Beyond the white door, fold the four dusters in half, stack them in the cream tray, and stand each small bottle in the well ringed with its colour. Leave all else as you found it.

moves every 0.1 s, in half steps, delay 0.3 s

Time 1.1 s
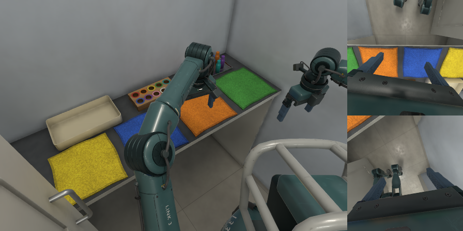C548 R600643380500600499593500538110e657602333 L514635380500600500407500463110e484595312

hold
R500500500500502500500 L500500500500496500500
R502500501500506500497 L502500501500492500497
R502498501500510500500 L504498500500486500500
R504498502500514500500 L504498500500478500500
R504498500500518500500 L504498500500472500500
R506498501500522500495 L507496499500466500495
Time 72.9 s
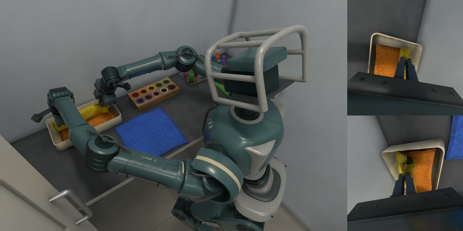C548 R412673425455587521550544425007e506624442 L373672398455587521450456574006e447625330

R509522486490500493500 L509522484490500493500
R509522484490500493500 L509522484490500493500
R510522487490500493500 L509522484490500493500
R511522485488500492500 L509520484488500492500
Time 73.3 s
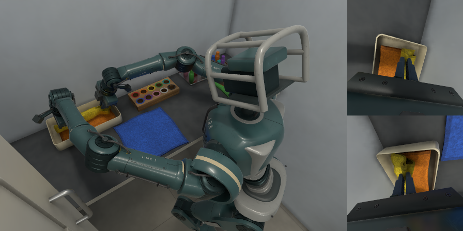C548 R413676423457589516552539424007e506626442 L374675396458589516448462577006e447626331

R510522487488500492500 L509520484488500492500
R509522486488500492500 L510522487488500492500
R509522484488500492500 L510522487488500492500
R509522484488500492500 L510522487488500492500
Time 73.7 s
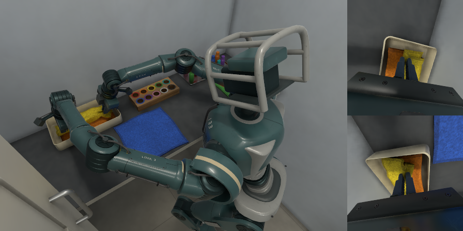C548 R415681420462592509554530421006e505629443 L376679392463592509447471579006e447627332

R509518491490500493500 L508518488490500493500
R505512494494500495500 L504512491493500497500
L503506495496500498500
R502502496
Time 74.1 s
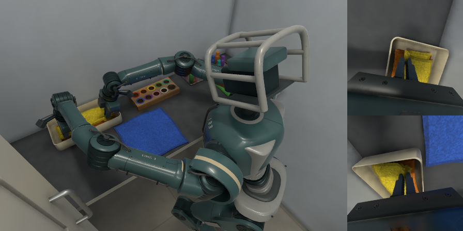C548 R417686417468595501555519419006e505632444 L379684390468595501445481581006e447628334

hold
hold
R500500500500500500509 L500500500500500500509
hold
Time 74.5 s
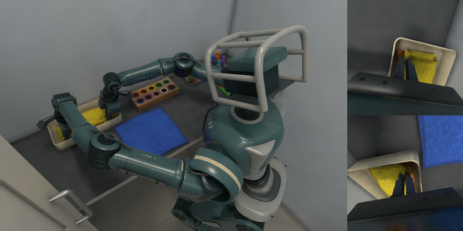C548 R418687416470595498555516418006e504633444 L379686389470595498445485582006e447629335

hold
L500500500
hold
hold
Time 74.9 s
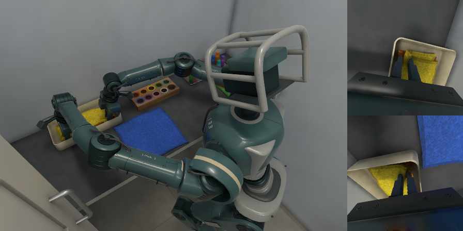C548 R418687416470595498555516418015e504633444 L379686388470595498445485582015e447629334

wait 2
R500494500 L500492500
R501484498502500501500 L500484500502500501500
R501472498 L500472500504498502500
R501464498504500502510 L501464498505498503510
R501460503503500503500 L502462501505500503500
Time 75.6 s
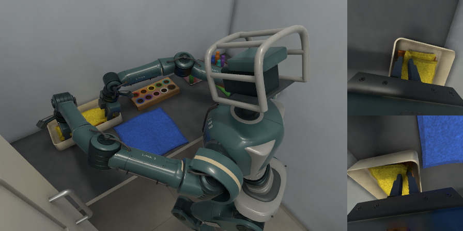C548 R418686416470595498555516418015e505633444 L379685388470595498445484582015e447629334

R501462503503500503520 L501462503504500502523
R501462507504500502500 L501462507504500502500
R501462507504500502518 L502462510503500503518
R502462510504500502500 L502462510503500503500
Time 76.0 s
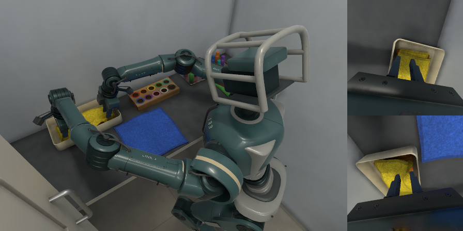C548 R418679416468595500555519419029e505629444 L380677388468595501445480581029e447626332

R503464512504500502510 L501464512504500502509
R504472511504500502500 L502472510504500502500
R504480506 L501480507
R501490503 L501490503
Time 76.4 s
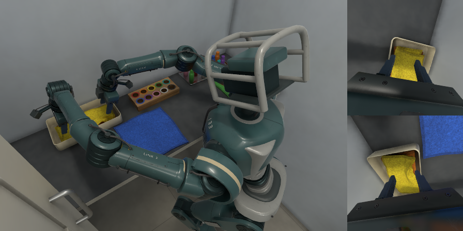C548 R419670418467594503555522419056e506625443 L380669390466594503445477581056e449622333

hold
hold
L500500500
hold
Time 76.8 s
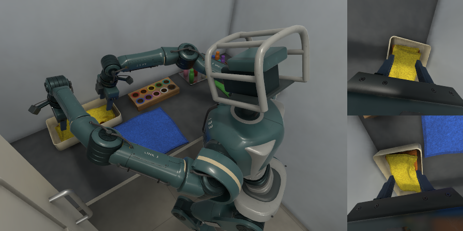C548 R419667419466594504554523419058e507623444 L380665392466594505445476580057e449621334

hold
hold
R501502498
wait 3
R508500502498498499500
R517500501496494498500
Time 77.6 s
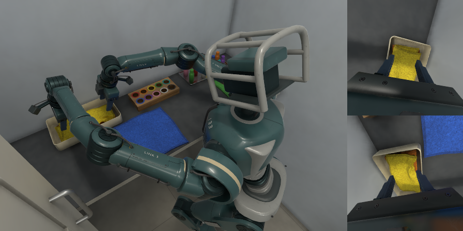C548 R419667419466594504555523420058e507623443 L380665392466594505445476580057e449621334

R528498502495490497500
R534498502494488495500
R544500505491484491500
R553502505490482489500
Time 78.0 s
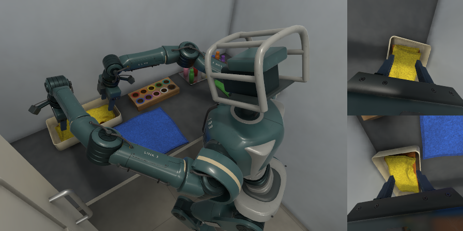C548 R421667419467594502556522420058e508622446 L380665392466594505445476580057e449621334

R557502504488482488500
R556500502487482490500
R549500503491482491500e524500538
R540502503493486492500e520502529
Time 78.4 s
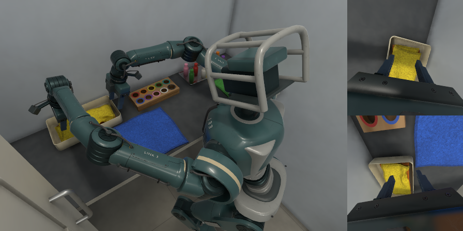C548 R432667420473596492567512427058e513622456 L380665392466594505445476580057e449621333

R530500503494490493500e515502520
R522500501495492496500
R511500501
hold
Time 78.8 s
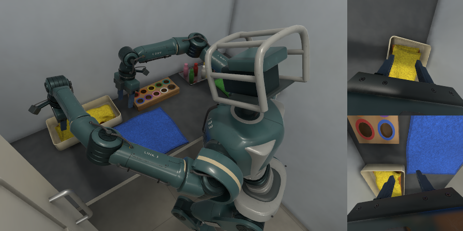C548 R442667420481596482576503435058e518622464 L380665392466594505445476580057e449621333

hold
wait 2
B497501497
B487505488
B474511475
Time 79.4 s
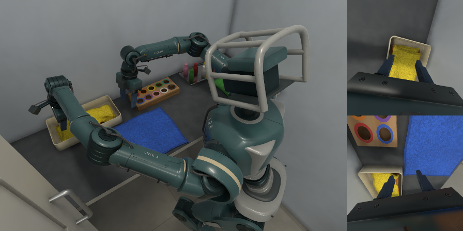C548 R444667420482596480577501437058e519623466 L380665392466594505445476580057e449621333

R505496498500500500500 B461517463
B452522455
B447524450
R499500497 B447525449
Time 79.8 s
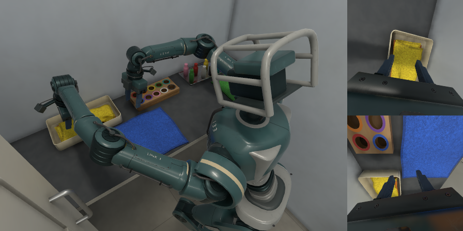C548 R452668420482596481574501433058e527623463 L387665394466594506449476583057e452621333

B449523451
B456520457
B466515466
B478510478
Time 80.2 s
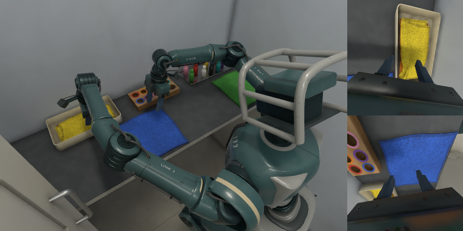C548 R475667415479596484563501423058e555623447 L407665399467594511462476590057e462621329

R498502504 B491504491
hold
hold
hold
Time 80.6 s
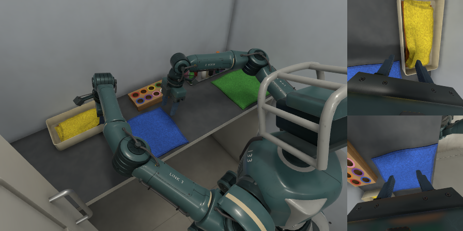C548 R489667410477596486556501417058e574623433 L420665401468594514471476593057e469621326

hold
hold
hold
R500502500 L507504494498498499500
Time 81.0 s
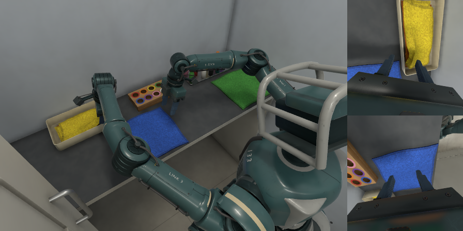C548 R488667411478596486556501417058e574623433 L419665401468594514470476593057e469621326

R500506500 L516506490498496499500
R500510500 L525510485496496498500
R498512499 L531514481495494497500
R498516499 L540518475493490497500
R498520499 L549520470491488496500
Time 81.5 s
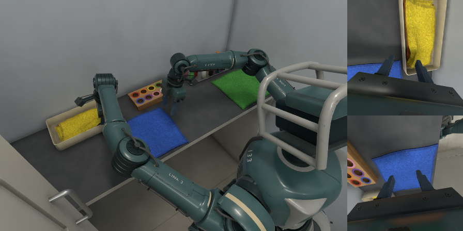C548 R488668410478596486556501417058e574623433 L421666400468594513469477592057e468620324

R498520499 L552522469492488494500
R498520499 L552522469492488494500
R498522499 L550524468489486495500
R498524499 L551526471487486494500
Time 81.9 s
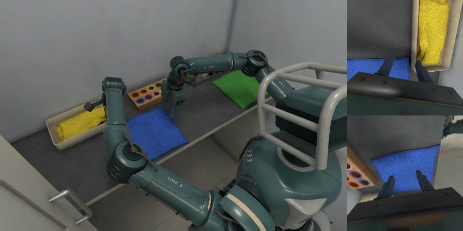C548 R488671410478597486556501417058e573625434 L429670395470595506463482591057e467618319

R498526499 L546528473488484492500
R498530499499500497500 L540530475488482492500
R498538499 L532538479489484495500
R498542499 L519544487491490496500
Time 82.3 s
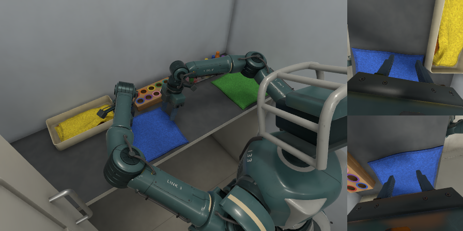C548 R488676410478596486556501417058e573627434 L440675388473596496453490588057e467617316

R498544499 L512544492
R500540500 L509540495
R500532500 L503530497
R500522500 L501522498
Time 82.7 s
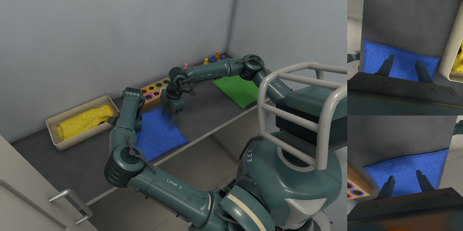C548 R487684410479597485556500417058e572631435 L447683384478597486444499583057e466618318

R500512500 L500512500e501498503
hold
hold
hold
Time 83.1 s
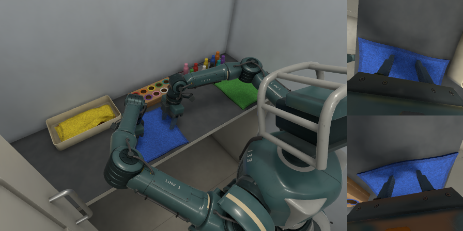C548 R487691410479597485556500417058e572634435 L448690383478597485443500582057e465621318

hold
hold
R497498501
hold
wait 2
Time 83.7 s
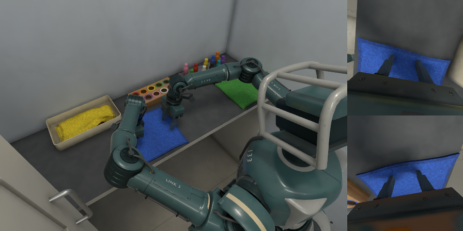C548 R488692410479597485556500417058e572634435 L448690383478597486443500582057e466620318

L500502500
R500504500 L500504500
R500508500 L500508500
R502510501 L500508500
R502508501 L500508500
R500508500 L500508500
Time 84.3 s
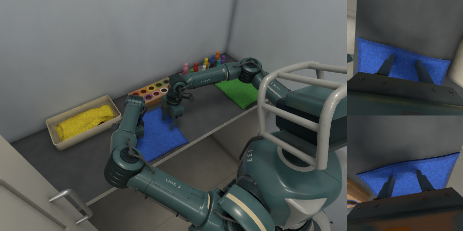C548 R487692410479597485556500417058e572634435 L448690383478597486443500582057e465621318

R500510500
R500510500
L500508500
hold
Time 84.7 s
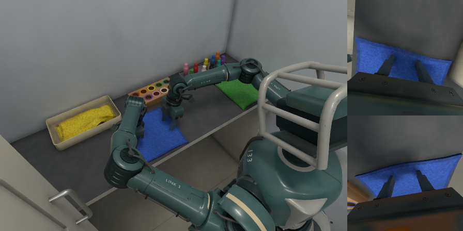C548 R487693410479597485556500417058e572635436 L448691383478597486443499582057e465621318

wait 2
R500506500 L500504500
R500502500500498500500 L500500500499500497500
L499500502
R503502499 L498500504
hold
R501502498501500498497 L498500504
R501502498501500498496
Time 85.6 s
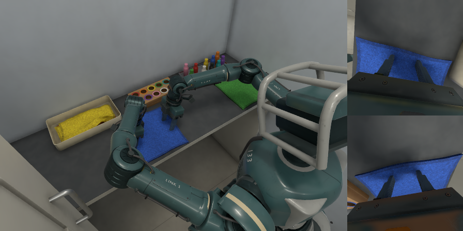C548 R487693410478597485557500418058e572635436 L448691383479597485443500582057e465621318

R501502498500500500490
R500502500500500500503
hold
hold
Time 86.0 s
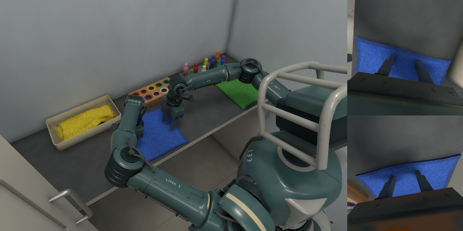C548 R488693410479597486557500418054e572635436 L448691384479597485443500582057e465621319

hold
hold
hold
hold
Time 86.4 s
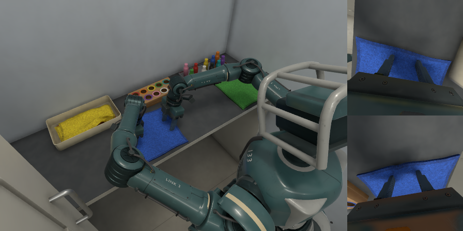C548 R488693410479597486557500418057e572635436 L448691384479597485443500582057e465621319

L497502501
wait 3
L500502500
R500504500 L500504500
R500506500 L500506500
R500508500
L500506500
L500508500
hold
R500508500
L500508500
hold
R500510500
hold
R500508500498500499496 L500510500498500499496
hold
L500508500
hold
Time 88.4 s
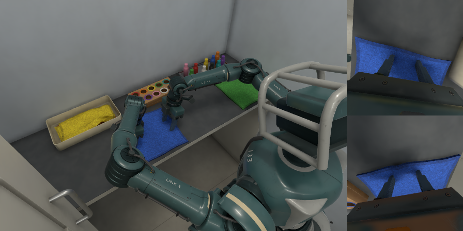C548 R488693410479597486557500418057e572635436 L448691384479597486443500582057e465622319

R499508502500500500494 L500508500498500499494
hold
hold
R500510500501500498500
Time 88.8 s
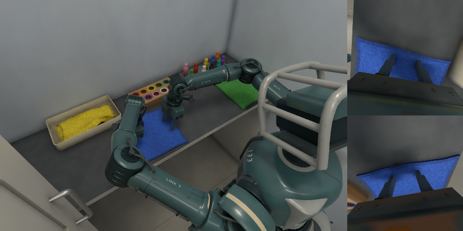C548 R488693409479597485557500418054e572635436 L448691384479597485443500582054e465622319

R500510500501500498495 L501510498501500498495
R500508500
R499508502
hold
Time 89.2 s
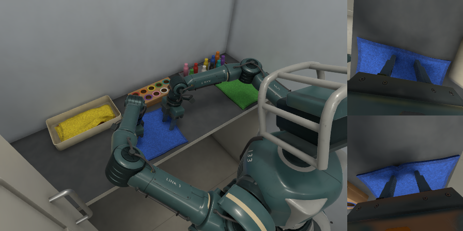C548 R488693409478597485557500418050e572635436 L448691384479597485443500582049e466622320

R499508502500500500494 L498508499498500499494
hold
R499510502
hold
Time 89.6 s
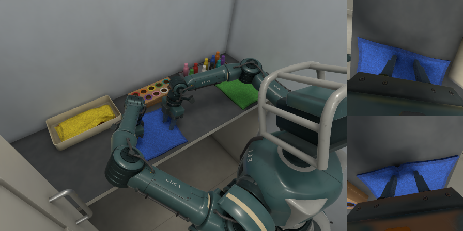C548 R488693409479597485557500418042e572635436 L448691384479597486443500582042e465622319

R499508502501500498494 L499510497498500499494
hold
hold
hold
R499510502500500500494 L500510500498500499495
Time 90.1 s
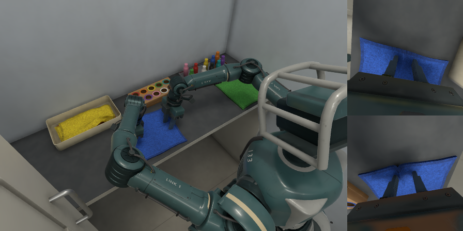C548 R488693409479597485557500418037e572635436 L448691384479597486443500582036e465622319

hold
hold
R499508502
R499508502500500500494 L499510497498500499494
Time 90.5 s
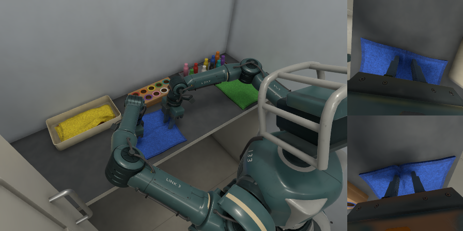C548 R488693409479597485557500418032e572635436 L448691384479597486443500582033e465622319

hold
hold
L499508497
R499510502501500498494 L499508497498500499494
L499510497
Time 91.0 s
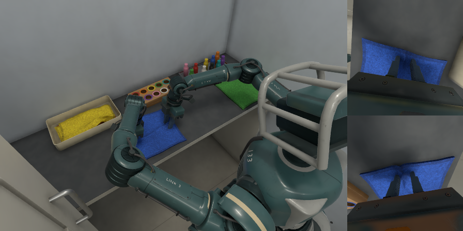C548 R488693409478596485557500418028e572635436 L448691384479597485443500583028e465622319

hold
hold
R500508500500500500494 L499510497500500500494
hold
R499510502
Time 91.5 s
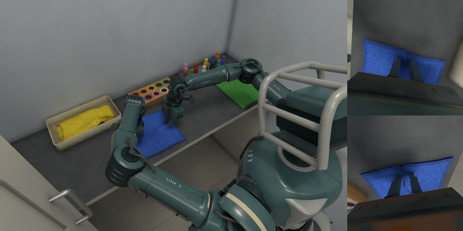C548 R487693409478597485557500418024e572635436 L448691384479597485444500583023e466622319

hold
R499508502501500498493 L498510499499500497492
hold
hold
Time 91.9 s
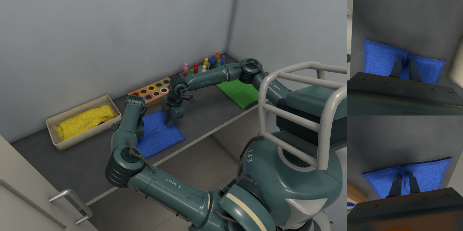C548 R488693409478596485557500418019e572635436 L448691384478597486444499583019e465622319

hold
R498510504500500500493 L499508497498500499493
R498510504500500500493 L499510497498500499493
R500510504500500500495 L499510497498500499495
R500510504501500498495 L499510497498500499495
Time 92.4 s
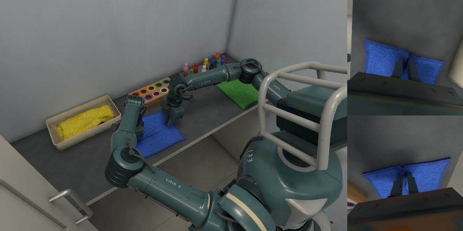C548 R488693409479597486557500418014e572635436 L448691384479597486444500583015e465622319

R500510504501502498495 L499510497
R500508504501502498495
hold
hold
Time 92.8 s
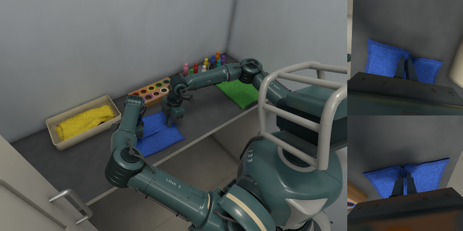C548 R488693409478596485557500418010e572635436 L448691384479597486444500583006e465622319

R498510504503500499510 L499510497498498499509
R500508504503500499507
L498508499
R501508503500500500497
L498508499
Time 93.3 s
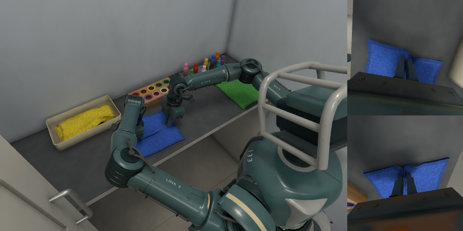C548 R487693409478597485557500418014e572635436 L448691384479597486443500582011e465622319

hold
R501508503501500498510 L498508499497500501510
hold
L498508499500500500500
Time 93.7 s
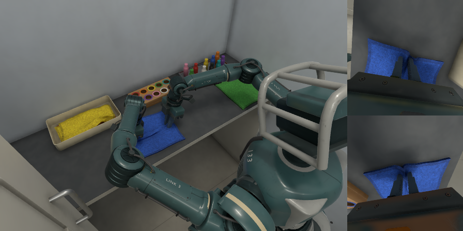C548 R487693409478596485557500418015e572635436 L448691384480597486443500582015e465622319

R500506500
R500506500501500498510 L498506499500500500510
hold
L498506499498500499500
